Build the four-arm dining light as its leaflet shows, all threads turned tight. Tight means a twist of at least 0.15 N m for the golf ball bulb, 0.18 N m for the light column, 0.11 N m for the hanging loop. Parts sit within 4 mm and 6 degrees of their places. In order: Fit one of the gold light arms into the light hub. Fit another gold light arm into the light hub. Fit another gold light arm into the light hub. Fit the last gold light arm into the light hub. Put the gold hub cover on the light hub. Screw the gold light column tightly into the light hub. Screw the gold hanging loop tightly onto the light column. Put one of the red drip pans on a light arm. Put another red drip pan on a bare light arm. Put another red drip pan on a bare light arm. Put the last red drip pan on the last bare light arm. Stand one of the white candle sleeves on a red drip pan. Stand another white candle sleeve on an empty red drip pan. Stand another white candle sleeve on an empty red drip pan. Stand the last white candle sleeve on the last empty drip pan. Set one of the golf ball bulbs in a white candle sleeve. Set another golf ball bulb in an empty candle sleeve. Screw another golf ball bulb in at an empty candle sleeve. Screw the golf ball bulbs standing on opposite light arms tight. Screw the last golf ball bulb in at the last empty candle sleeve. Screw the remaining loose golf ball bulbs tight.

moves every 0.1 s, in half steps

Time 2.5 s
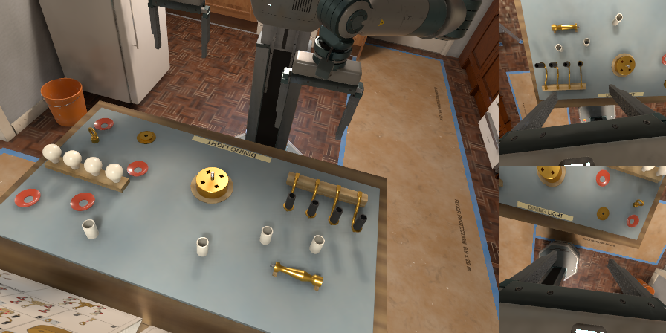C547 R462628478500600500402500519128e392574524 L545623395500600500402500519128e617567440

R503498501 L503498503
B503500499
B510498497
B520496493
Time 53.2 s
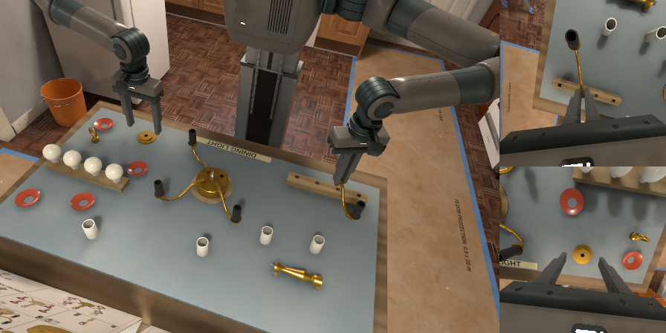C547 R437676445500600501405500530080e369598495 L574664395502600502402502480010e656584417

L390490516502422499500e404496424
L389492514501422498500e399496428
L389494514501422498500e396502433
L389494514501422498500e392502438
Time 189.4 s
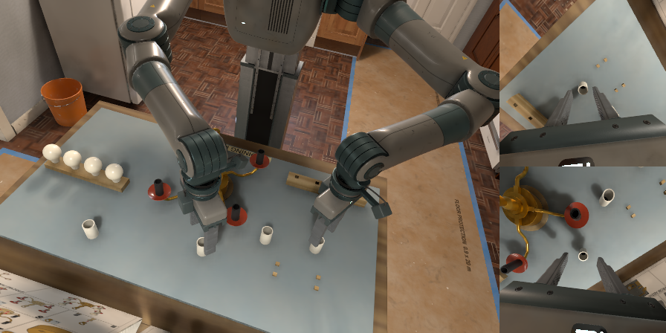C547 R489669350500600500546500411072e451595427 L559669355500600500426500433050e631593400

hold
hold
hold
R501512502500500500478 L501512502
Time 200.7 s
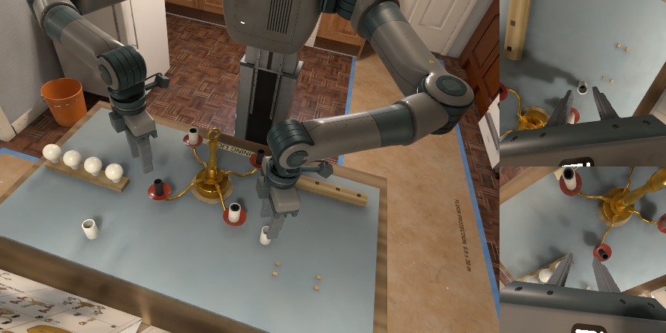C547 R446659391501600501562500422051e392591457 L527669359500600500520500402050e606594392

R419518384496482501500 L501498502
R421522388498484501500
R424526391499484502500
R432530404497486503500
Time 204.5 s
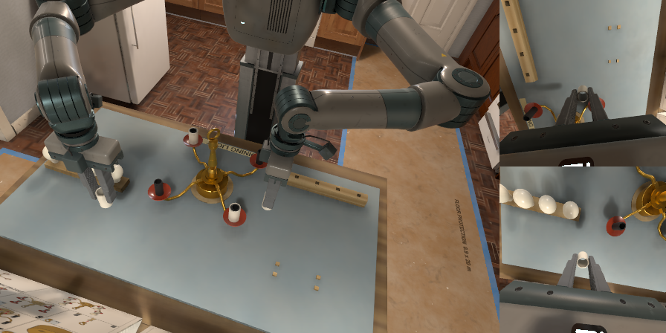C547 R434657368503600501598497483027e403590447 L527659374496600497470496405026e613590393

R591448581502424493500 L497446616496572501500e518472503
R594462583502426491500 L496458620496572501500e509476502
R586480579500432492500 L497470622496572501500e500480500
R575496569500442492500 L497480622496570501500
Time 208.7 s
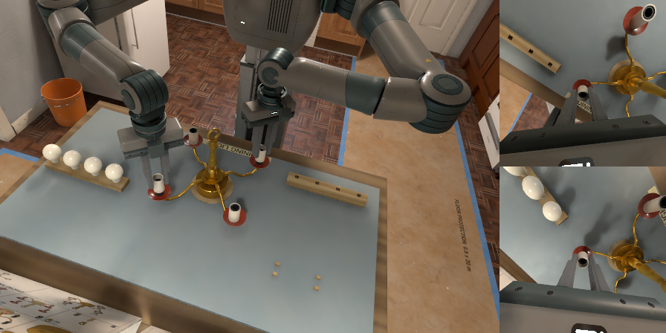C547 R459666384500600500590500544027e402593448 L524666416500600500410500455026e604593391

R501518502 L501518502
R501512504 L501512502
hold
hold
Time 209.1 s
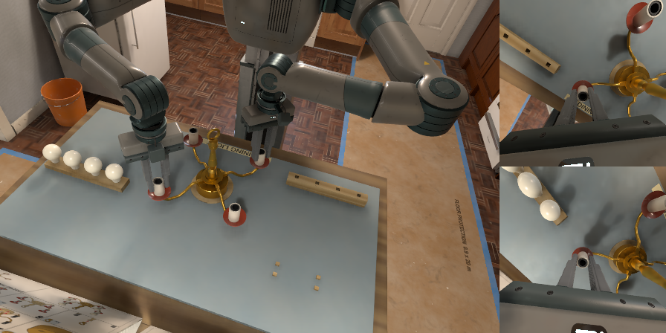C547 R459668384500600500590500544027e403595448 L524669416500600500410500455026e604595391

hold
R501498502500500500535 L501498502500500500518
hold
hold
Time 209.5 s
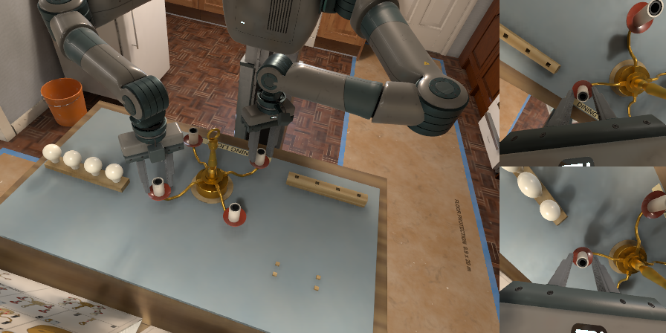C547 R459669384500600500590500544061e403595448 L524669416500600500410500455044e604595391

hold
R501496502 L499494502
R501480502 L499478502
R499460502 L501460502
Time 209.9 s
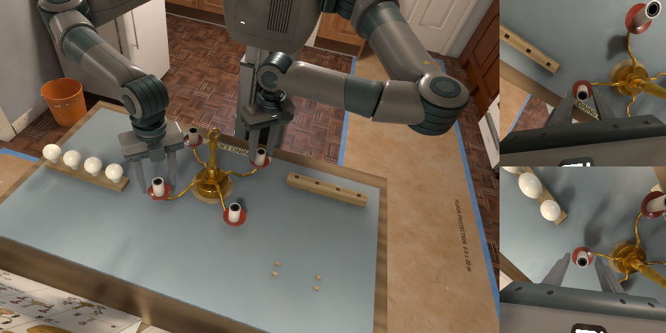C547 R459667384500600500590500544062e403594448 L524667416500600500410500455044e604594391

R495446506500498500500 L505442496
R486444510 L513432488
R461452518500494500500 L531430464
R433464528500492500500 L550434437
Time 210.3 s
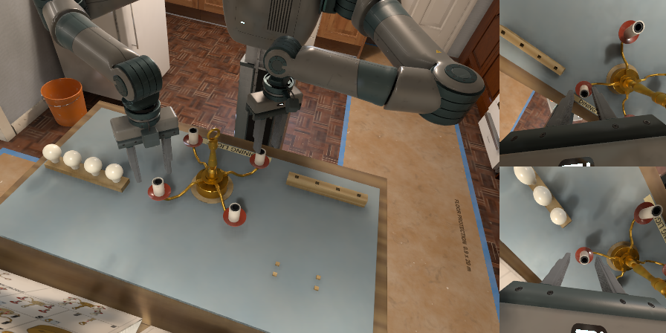C547 R455658386500600499589500546062e400590450 L527655412500600500410500455044e607587391

R404482541500490500500 L567444411
R385496549500488500500 L582452396
R387514548500488500500 L590464388e592478535
R400524542500488500500 L592472383e584484536
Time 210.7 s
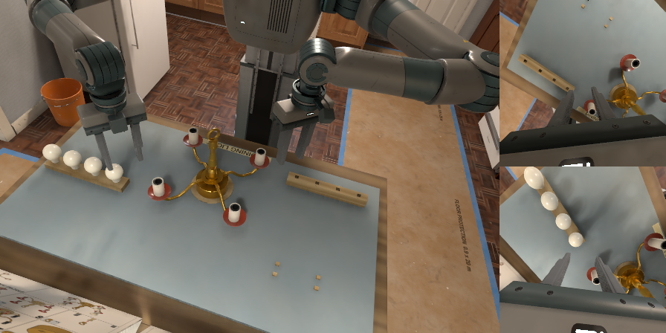C547 R438658392500600499586500552062e387589462 L539648396500600500410500455044e624582397

R428530532 L592480381e568488532
R454530520502494499500 L594488380e557494529
R478520511 L594494380
R491508505501498502500 L592500383
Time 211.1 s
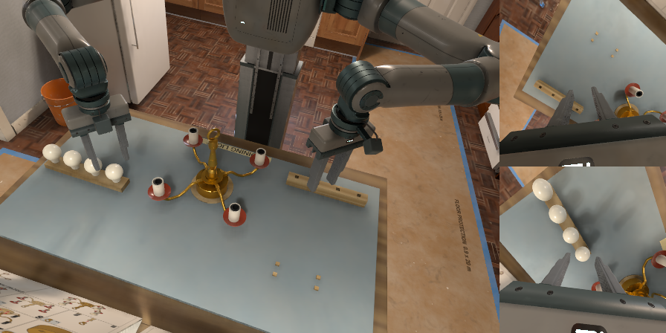C547 R427663396501600500583499556062e382591469 L557646372500600501410500455044e636580402

L583506394
L571510410
L551514435
L535516456
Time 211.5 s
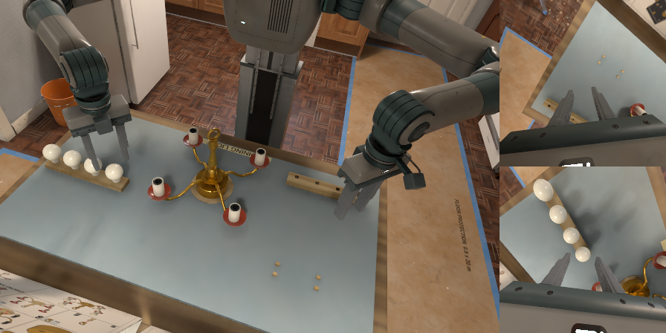C547 R427663396500600500583500556062e382591469 L569648356499600501410500455044e640581405

L518512476
hold
hold
hold
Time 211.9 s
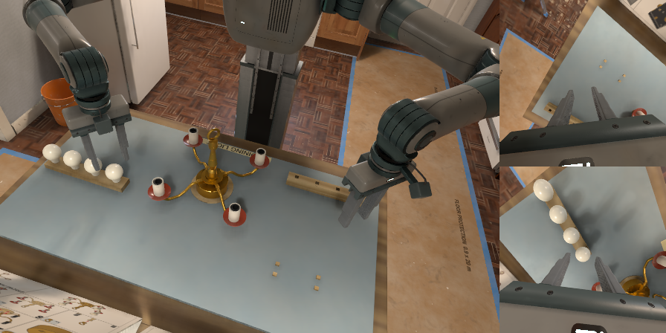C547 R427663396500600500583500556062e382591469 L571649354500600500410500455044e640582405

hold
hold
L499496502
hold
hold
hold
L499498502
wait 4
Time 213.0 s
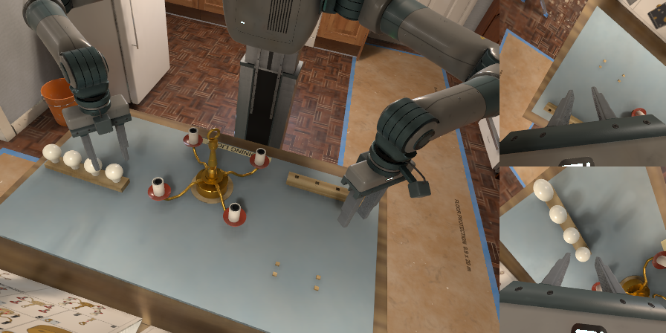C547 R427663396500600500583500556062e382591469 L571649354500600500410500455044e640582405

R499516504
R499534504
R499548504
R499548502
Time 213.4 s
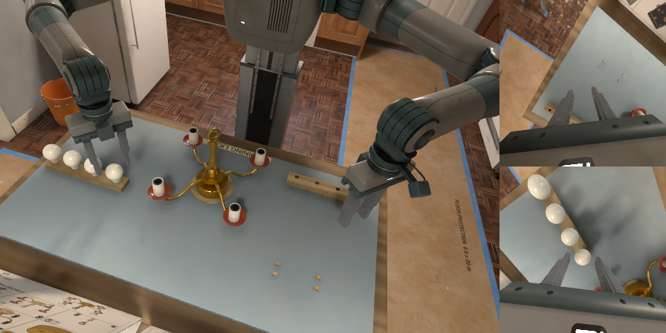C547 R427669397500600500583500556062e382594469 L571649354500600500410500455044e640582405

R499544502
R501538502
R501526502
hold
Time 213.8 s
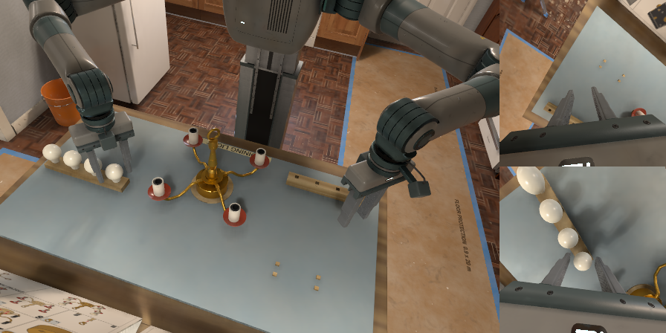C547 R427675397500600500583500556062e383597469 L571649354500600500410500455044e640582405

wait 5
R499498502
hold
hold
R499498502500500500474
hold
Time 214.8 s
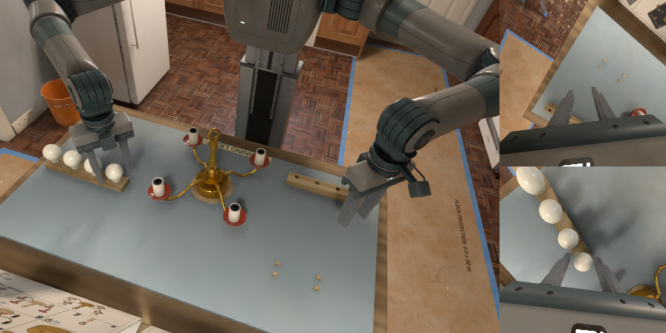C547 R427676397500600500583500556054e383598469 L571649354500600500410500455044e640582405

hold
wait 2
R501498504500500500493
R501488504500500500504
R501472502
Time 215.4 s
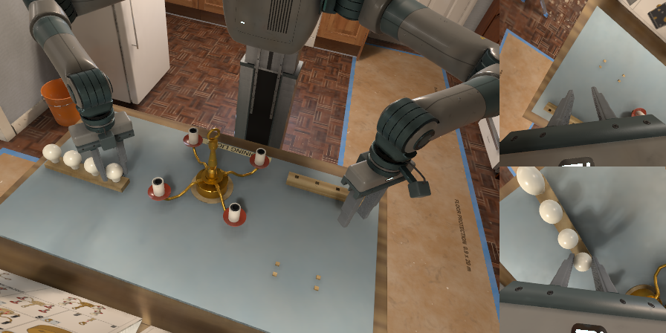C547 R427675397500600500583500556042e383597469 L571649354500600500410500455044e640582405

R502450501
R508434500
R527422492
R556418483e527460458
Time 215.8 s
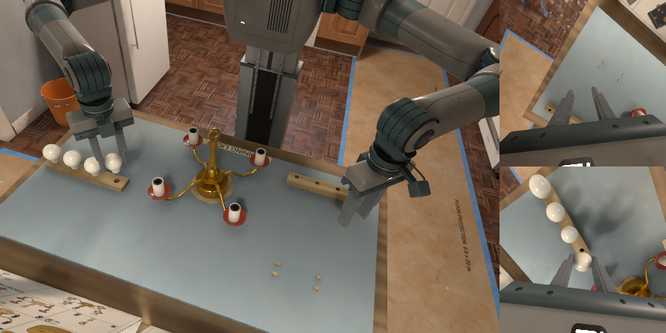C547 R430663396500600500583500556042e383593469 L571649354500600500410500455044e640582405

R586420472e548458436
R609428465
R620438462
R626448462
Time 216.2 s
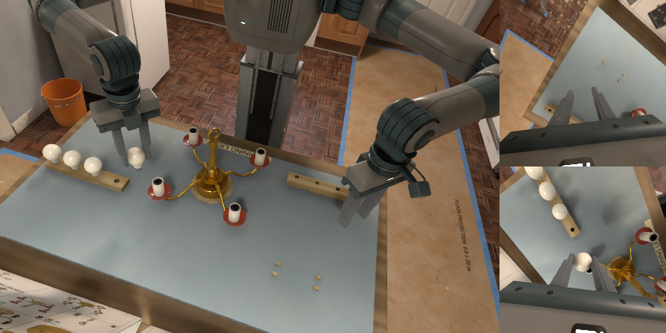C547 R446652390500600500583500556042e392586457 L571649354500600500410500455044e640582405

R630456461
R632464461
R634474458
R634480458
